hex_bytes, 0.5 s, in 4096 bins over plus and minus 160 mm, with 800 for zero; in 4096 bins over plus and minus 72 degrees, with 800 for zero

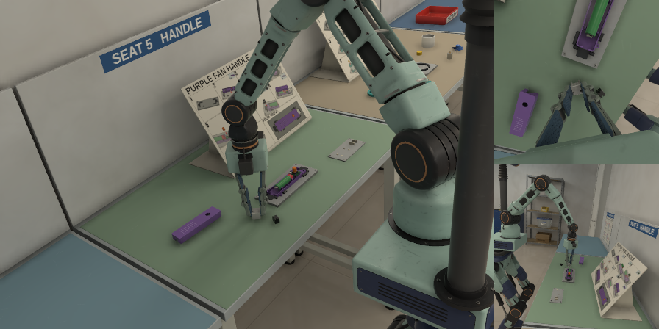R -88 754 1046, -1 100 -1, 100 1 -9, 23. Base. Camera 785, -7 51 86, 99 14 0

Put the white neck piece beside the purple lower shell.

8017FB803800800800FF0800800800
